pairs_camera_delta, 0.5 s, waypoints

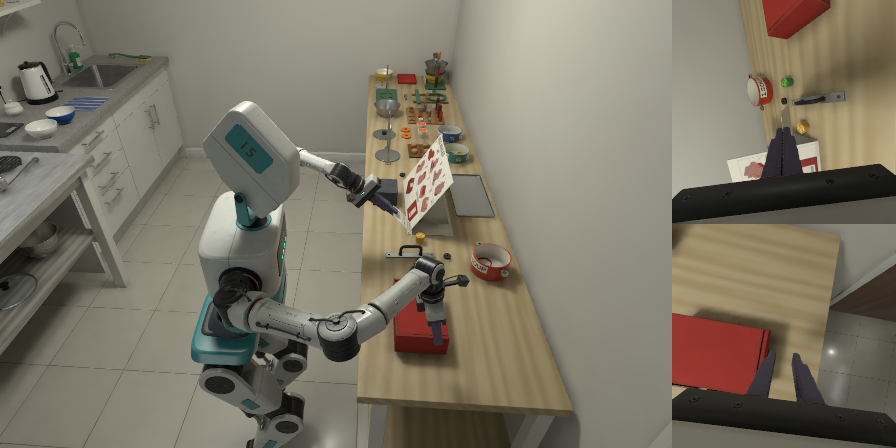R 290 319 1263, 21 78 58, -4 60 -80, 30. L 219 -47 1669, 79 53 32, -61 60 52, 0. Base. Camera 1166, 0 -80 -61

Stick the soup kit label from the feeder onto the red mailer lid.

L: position x=+49 y=+121 z=-160 rotation rx=-0.4 ry=+0.0 rz=+0.0 grip=-1 | base forward=+0 left=+0 turn_left=+0.0
